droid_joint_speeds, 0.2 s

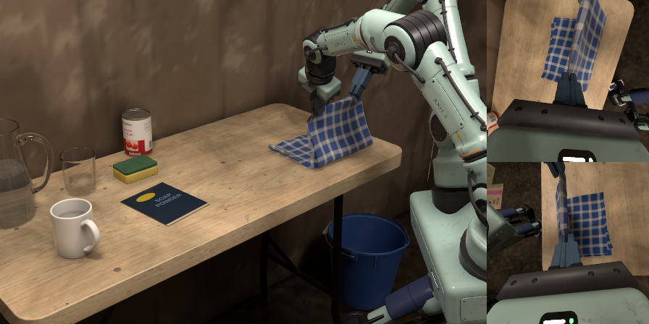R joints 69 1 -9 103 36 85 37, 117 -473 156, 41 49 -77, 77 -64 0, 4. L joints -63 48 -8 76 9 44 94, 225 -345 153, -4 -52 -86, -72 61 -33, 4. Torso joints 213. Camera 339 1130 706, 4 -90 -43, -100 -5 1

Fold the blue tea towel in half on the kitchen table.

[-0.12, 0.48, 0.08, -0.49, 0.08, -0.10, 0.16, 1.00, 0.17, 0.48, 0.06, -0.55, 0.02, -0.08, -0.16, 1.00, 0.000]
